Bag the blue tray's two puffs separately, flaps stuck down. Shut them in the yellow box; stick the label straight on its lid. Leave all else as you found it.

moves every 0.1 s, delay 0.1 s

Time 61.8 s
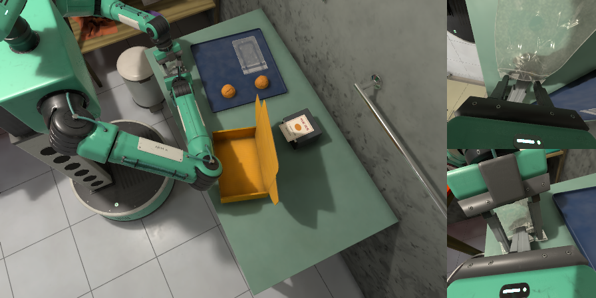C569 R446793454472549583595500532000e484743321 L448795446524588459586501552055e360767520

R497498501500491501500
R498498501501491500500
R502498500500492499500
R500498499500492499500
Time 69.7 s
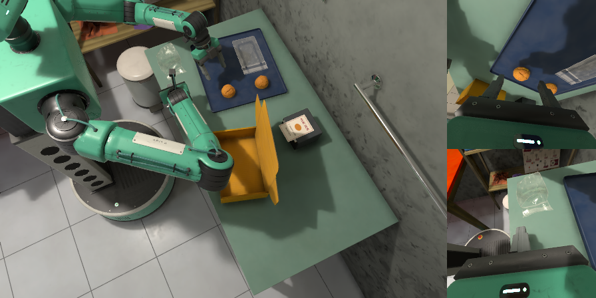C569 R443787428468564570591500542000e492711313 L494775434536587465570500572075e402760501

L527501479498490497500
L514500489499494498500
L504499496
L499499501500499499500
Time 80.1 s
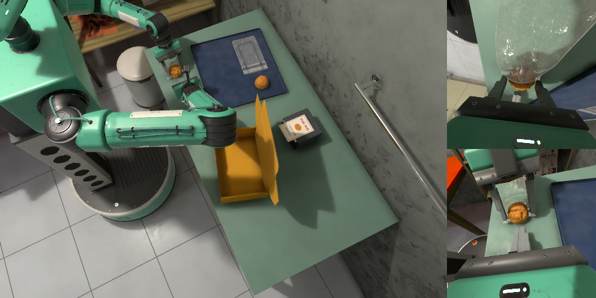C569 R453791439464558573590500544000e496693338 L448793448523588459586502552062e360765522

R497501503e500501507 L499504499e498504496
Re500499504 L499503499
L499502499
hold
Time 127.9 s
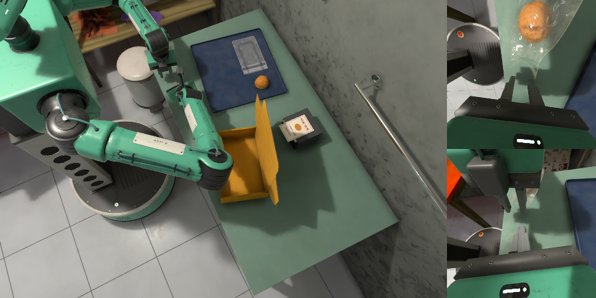C569 R447789432459562568586500552000e492714315 L437791444499600499597501523029e388752521

L497498511
L496496511
L496496512
L496497512
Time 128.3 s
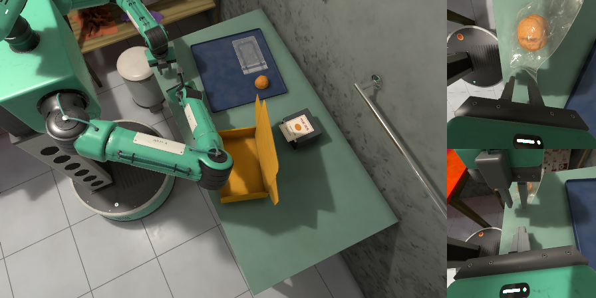C569 R447789432459562568586500552000e492714315 L436791448500600500597501523029e385751523

L497497510
L498498508
hold
L499499501
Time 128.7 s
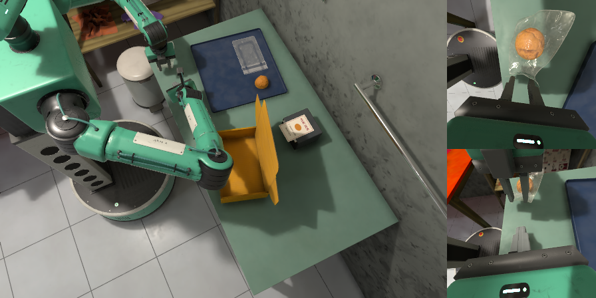C569 R447789432459562568586500552000e492714315 L435790452500600499597500523029e382749526

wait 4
L498499500
hold
hold
hold
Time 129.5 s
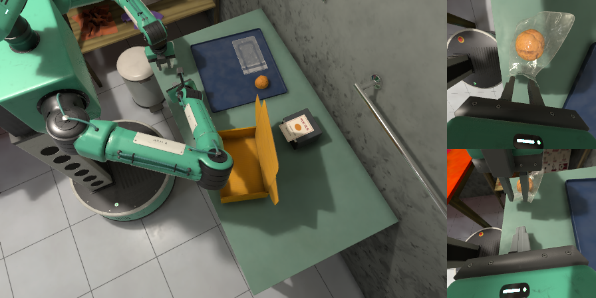C569 R447789432459562568586500552000e492714315 L435790452500600500597501523029e382749527

R497500502 L499499503
R496500505 L499498507
R495500508 L498497510
R494501509 L497497511
R493501509 L497499512
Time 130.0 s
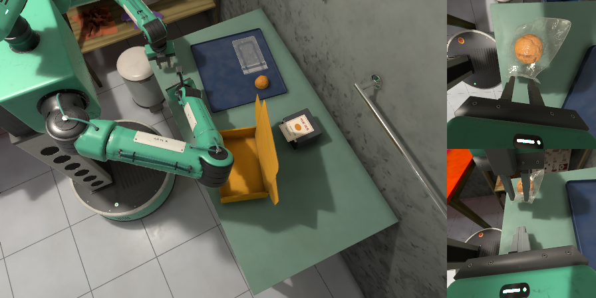C569 R446789434459561568586500552000e493714318 L435789454499600500597501523029e380748528

R493501509e503497517 L497501512
R493501510 L497503511
R493501510 L497505509
R493501509 L498505506
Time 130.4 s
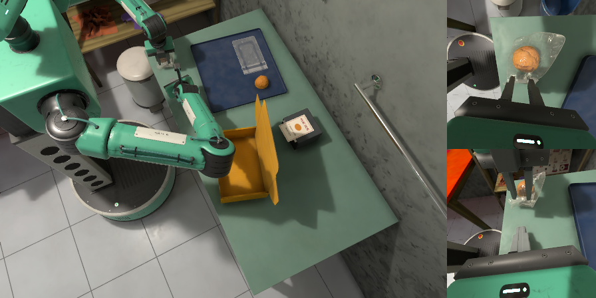C569 R444790439459562567586500552000e494713326 L434790460500600499597501523029e375746532

R493501509e500508507 L498505503
R494500508e498513505 L499503501
R495501506e498512503 L499501500
hold
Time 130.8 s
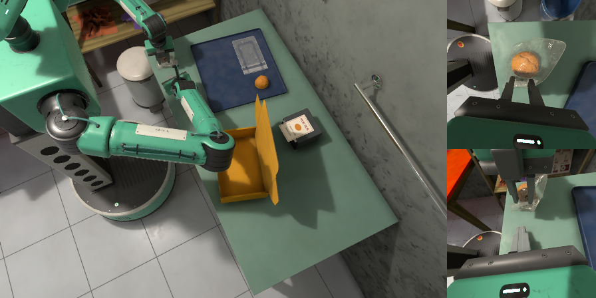C569 R441791442459562567586500552000e494715328 L433792461500600499597501523029e374746532

hold
hold
L500501499
L500504498
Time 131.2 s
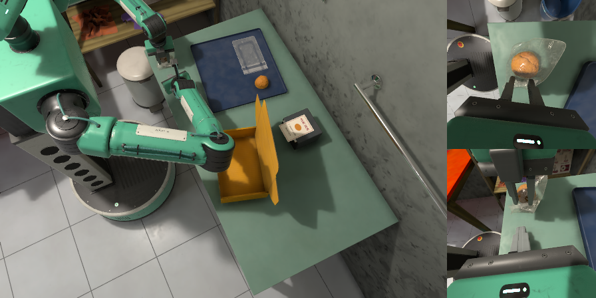C569 R441791443459562567586500552000e494716329 L434792461500600500597501523029e373746532

L500506498
L499507498
L499506498
L499505499
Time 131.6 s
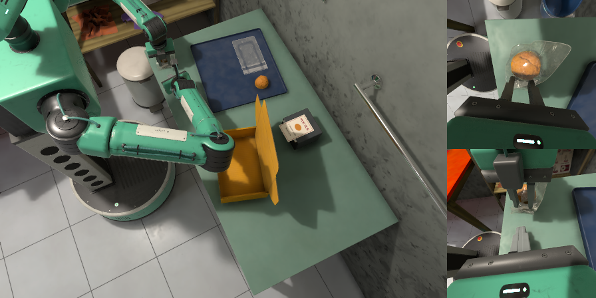C569 R441791443459562567586500552000e494716328 L434795461500600499597501523029e373747531

L500504500
L500503500
hold
hold
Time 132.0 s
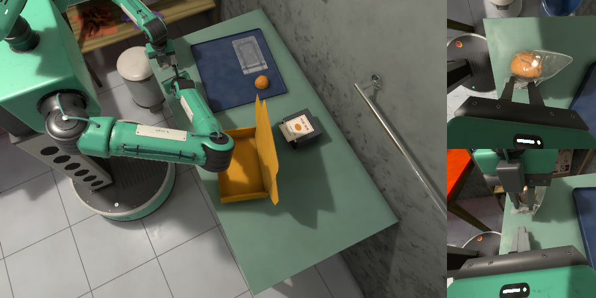C569 R441791443459562567586500552000e494716328 L434796461500600499597501523029e373748531

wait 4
L499502500499500500500
L499502500498500500500
hold
hold
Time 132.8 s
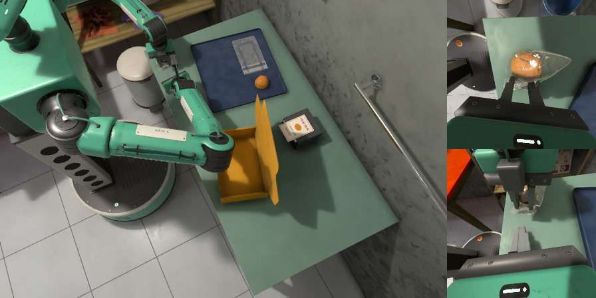C569 R441791443459562567586500552000e494716329 L434796461500600498597501523029e373748531

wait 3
L499498499500500500500
L499493499
L499486498501500500500
L499482498
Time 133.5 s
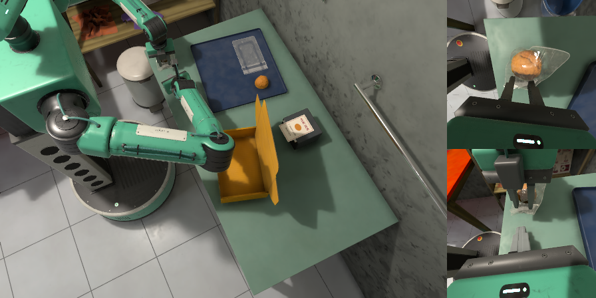C569 R441791443459562567586500552000e494716328 L434795461500600498597501523029e373748531

L500483498501500500500
L500487499501500500500
L499492499
hold
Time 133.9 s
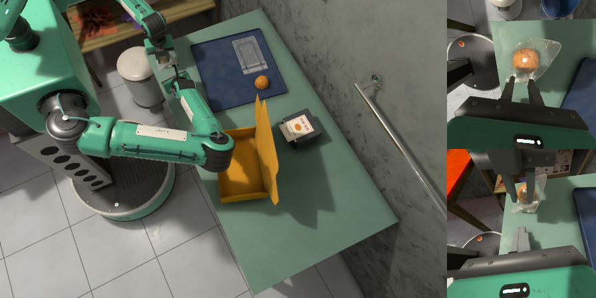C569 R441791443459562567586500552000e494716328 L434788460500600500597500523029e375746532

hold
hold
L500501500500500500488
L500503500500500500471
L500504500
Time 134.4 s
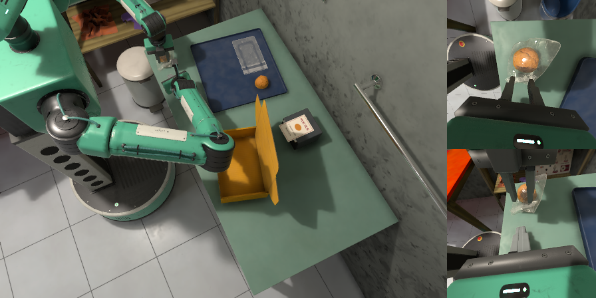C569 R441791443459562567586500552000e494716328 L434789460500600500597501523019e376746532

L501505500
L500507499
L499509499
L499510500
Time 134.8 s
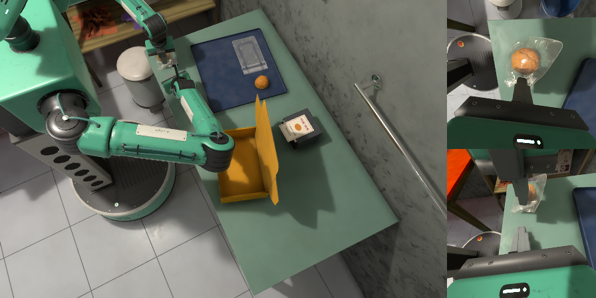C569 R441791443459562567586500552000e494716328 L434792460499600499597501523000e375747531

L500510500
L500508499
L500505499499500500500
L499504500
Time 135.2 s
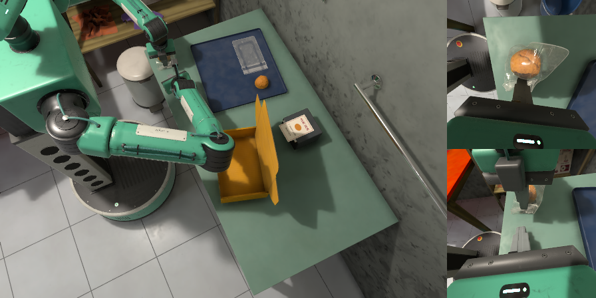C569 R441791443459562567586500552000e494716328 L434795460499600499597501523000e374748531

L499503500499500499500
hold
hold
hold
